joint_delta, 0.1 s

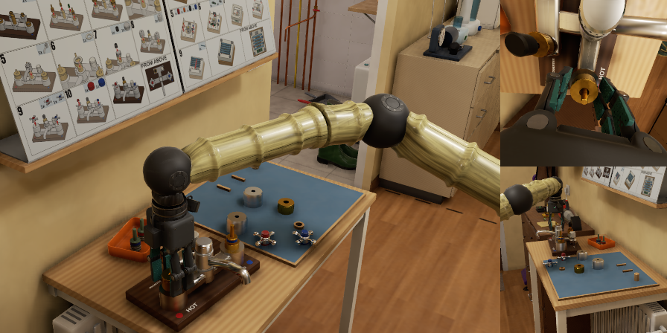R joints 112 16 70 67 115 87 -11, 903 -10 89, 0 0 -100, -84 54 0, 50. Torso joints 461. Base. Camera 577 797 781, 19 -87 -46, -97 -23 3

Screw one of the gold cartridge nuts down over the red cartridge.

R486504527500478514247500 B500500500
